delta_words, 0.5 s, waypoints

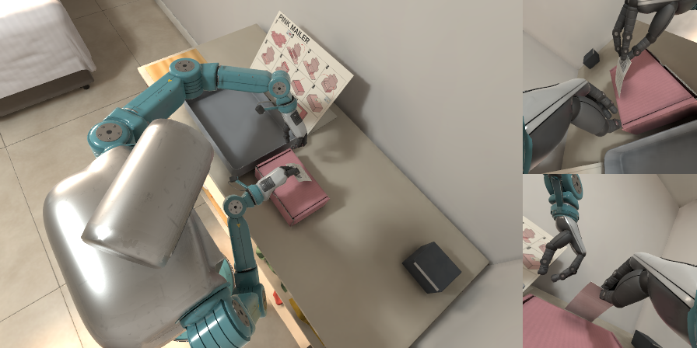R 173 802 418, 72 49 49, 49 -86 15, 0, tips 16 38 124, 21 49 125, 4 52 125. L 180 830 551, 0 100 0, -74 0 67, 12, tips 15 -33 124, 21 -60 126, 4 -60 125. Base. Camera 1767, 8 89 45, 100 -9 0

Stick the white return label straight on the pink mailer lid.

R left 11 down 21 near 8 tipnear 2 cw 1 tipleft 2t504506498i499494498m499498499 L right 0 close 1t500500500i500500499m500500500 B500500500
